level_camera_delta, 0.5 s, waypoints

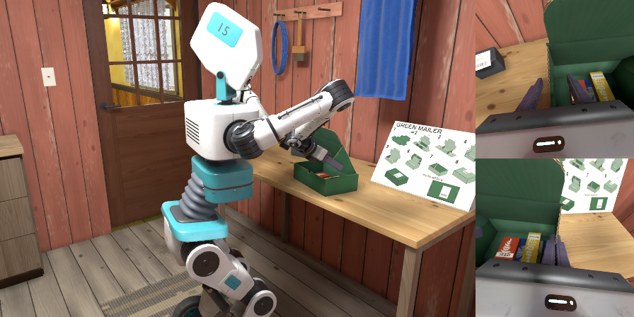R 414 478 1437, 77 57 30, 35 2 -94, 2. L 327 479 1643, 75 57 33, 42 -3 -91, 63. Base. Camera 1357, 0 29 96, 100 1 0

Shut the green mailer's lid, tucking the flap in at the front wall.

R500502500500500501498 L470469489497508512500 B500500500
